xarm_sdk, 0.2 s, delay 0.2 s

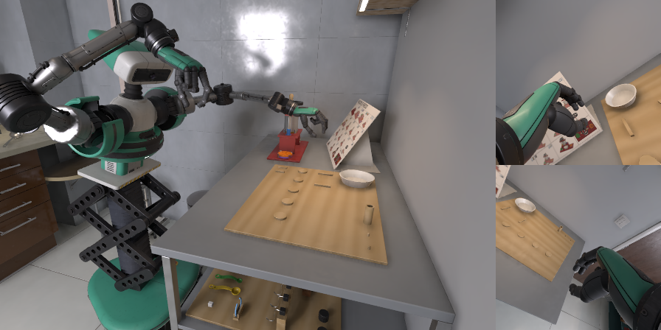R 469 -238 351, 6 0 -100, 100 1 6, 27, tips 14 26 124, 24 68 125, 7 68 125, -10 40 66, -22 39 60. L 757 285 174, 50 0 -87, -87 1 -50, 24, tips 15 -27 124, 24 -67 126, 6 -66 125, -10 -40 66, -21 -39 59. Base. Camera 824 -885 447, -29 89 -35, 95 31 0
right.set_servo_cartesian([468.8, -237.6, 351.2, 176.8, 0.1, 90.3])
right.set_gripper_position(238)
right.move_thumb(14.5, 26.3, 124.3)
right.move_index(23.5, 68.0, 125.1)
right.move_middle(6.8, 68.3, 125.0)
right.move_ring(-9.7, 39.9, 66.0)
right.move_little(-21.6, 38.7, 59.9)
left.set_servo_cartesian([757.1, 284.7, 174.0, -150.0, 0.2, -90.3])
left.set_gripper_position(212)
left.move_thumb(15.4, -27.4, 124.5)
left.move_index(23.9, -66.7, 125.7)
left.move_middle(6.3, -65.9, 125.3)
left.move_ring(-10.0, -40.1, 65.7)
left.move_little(-21.3, -39.3, 59.2)
base.move(0.0, 0.0, 0.0)

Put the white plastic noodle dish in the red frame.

right.set_servo_cartesian([468.5, -237.7, 351.1, 176.8, 0.1, 90.3])
right.set_gripper_position(235)
right.move_thumb(14.6, 27.0, 124.3)
right.move_middle(6.8, 68.4, 125.0)
right.move_ring(-9.8, 39.8, 66.0)
right.move_little(-21.4, 38.7, 60.0)
left.set_servo_cartesian([806.7, 220.2, 114.0, -140.0, 0.1, -90.0])
left.move_thumb(15.5, -27.4, 124.5)
left.move_ring(-10.0, -40.1, 65.8)
left.move_little(-21.1, -39.4, 59.2)
base.move(-0.1, -0.1, 0.0)
